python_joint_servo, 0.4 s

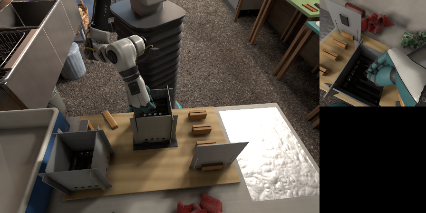R joints 6 30 119 29 -89 51, 450 -308 190, 0 39 -92, 87 -45 -19, 0, tips 15 40 124, 21 52 126, 4 50 124, -12 52 122, -28 49 110. Torso joints 457. Base. Camera 809 -530 710, -51 37 -78, 59 81 0
arm.servo_j([0.106, 0.518, 2.077, 0.500, -1.561, 0.885])
arm.gripper.move(0.000)
arm.move_thumb(0.015, 0.040, 0.124)
arm.move_index(0.021, 0.052, 0.126)
arm.move_middle(0.004, 0.050, 0.124)
arm.move_ring(-0.012, 0.052, 0.122)
arm.move_little(-0.028, 0.049, 0.110)
torso.move(0.457)
base.move(0.000, 0.000, 0.000)

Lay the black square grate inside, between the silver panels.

arm.servo_j([0.090, 0.499, 2.055, 0.480, -1.531, 0.866])
arm.move_thumb(0.015, 0.048, 0.121)
arm.move_index(0.020, 0.046, 0.124)
arm.move_middle(0.005, 0.050, 0.124)
arm.move_ring(-0.013, 0.051, 0.122)
arm.move_little(-0.028, 0.048, 0.110)
